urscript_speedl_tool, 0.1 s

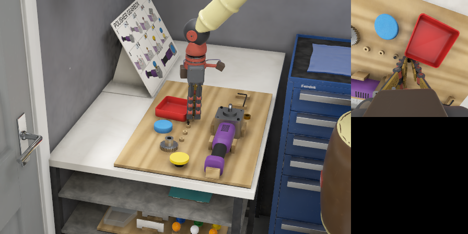R 81 899 1696, 0 100 0, -6 0 100, 14. Base. Camera 943, 1 48 88, 100 -2 0

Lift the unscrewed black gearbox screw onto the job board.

speedl(in_tool([0.000, 0.000, 0.000, 0.01, 0.00, 0.08]), a=5)
rq_move(213)
set_base([0.000, 0.000, 0.00])
